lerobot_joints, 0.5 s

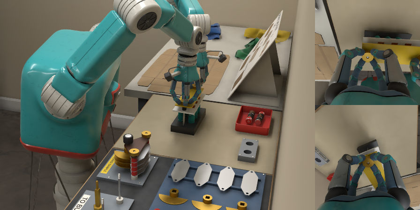R joints 149 35 -120 104 -35 59 146, 388 -40 915, -1 0 -100, -13 99 0, 21, tips 0 -16 122, 18 0 124, 0 19 123, -17 0 122. L joints 120 49 -88 105 -63 82 21, 420 94 916, 0 1 -100, 56 -83 -1, 21, tips 0 18 124, 17 0 123, 0 -16 123, -17 0 123. Torso joints 271. Base. Camera 401 -1384 1536, -7 90 -43, 100 8 1
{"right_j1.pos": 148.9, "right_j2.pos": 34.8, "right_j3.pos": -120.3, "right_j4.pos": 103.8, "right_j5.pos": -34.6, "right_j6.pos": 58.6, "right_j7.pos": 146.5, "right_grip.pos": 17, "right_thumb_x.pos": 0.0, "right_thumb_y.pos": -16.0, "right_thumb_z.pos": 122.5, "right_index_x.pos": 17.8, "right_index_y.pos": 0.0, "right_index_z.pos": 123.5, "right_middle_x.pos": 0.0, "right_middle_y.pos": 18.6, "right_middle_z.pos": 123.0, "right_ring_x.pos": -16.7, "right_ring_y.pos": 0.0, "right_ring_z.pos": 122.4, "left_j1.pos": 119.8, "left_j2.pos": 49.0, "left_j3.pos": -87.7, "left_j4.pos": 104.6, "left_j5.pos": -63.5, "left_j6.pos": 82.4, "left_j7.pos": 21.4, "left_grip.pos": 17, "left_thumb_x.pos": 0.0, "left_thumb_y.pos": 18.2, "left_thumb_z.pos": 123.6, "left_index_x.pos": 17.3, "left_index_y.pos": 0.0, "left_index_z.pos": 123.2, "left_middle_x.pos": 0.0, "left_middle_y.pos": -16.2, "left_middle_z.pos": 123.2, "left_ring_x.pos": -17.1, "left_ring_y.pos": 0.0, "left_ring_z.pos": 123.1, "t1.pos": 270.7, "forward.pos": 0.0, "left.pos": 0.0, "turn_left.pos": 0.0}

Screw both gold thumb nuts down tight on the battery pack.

{"right_j1.pos": 154.7, "right_j2.pos": 41.5, "right_j3.pos": -118.3, "right_j4.pos": 104.4, "right_j5.pos": -31.7, "right_j6.pos": 67.0, "right_j7.pos": 145.0, "right_grip.pos": 37, "right_thumb_x.pos": 0.0, "right_thumb_y.pos": -33.6, "right_thumb_z.pos": 122.9, "right_index_x.pos": 34.1, "right_index_y.pos": 0.0, "right_index_z.pos": 122.9, "right_middle_x.pos": 0.0, "right_middle_y.pos": 34.6, "right_middle_z.pos": 123.2, "right_ring_x.pos": -34.0, "right_ring_y.pos": 0.0, "right_ring_z.pos": 122.8, "left_j1.pos": 124.6, "left_j2.pos": 54.4, "left_j3.pos": -84.8, "left_j4.pos": 103.4, "left_j5.pos": -57.7, "left_j6.pos": 89.5, "left_j7.pos": 17.8, "left_grip.pos": 38, "left_thumb_x.pos": 0.0, "left_thumb_y.pos": 34.1, "left_thumb_z.pos": 123.8, "left_index_x.pos": 33.3, "left_index_y.pos": 0.0, "left_index_z.pos": 123.5, "left_middle_x.pos": 0.0, "left_middle_y.pos": -34.3, "left_middle_z.pos": 123.5, "left_ring_x.pos": -34.2, "left_ring_y.pos": 0.0, "left_ring_z.pos": 123.4, "t1.pos": 270.6, "forward.pos": -0.1, "left.pos": 0.0, "turn_left.pos": 0.0}
